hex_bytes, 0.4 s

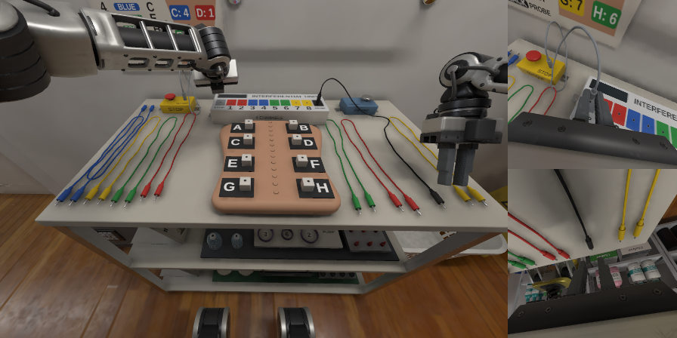R 404 285 247, -3 76 -64, 100 0 -4, 20. L -113 232 580, -15 64 76, 98 0 19, 11. Base. Head 0 46. Camera 344, 0 72 70, 100 0 0

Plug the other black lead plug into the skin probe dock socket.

80B800818800800800D057EB80381A800800800FFF800800800800800
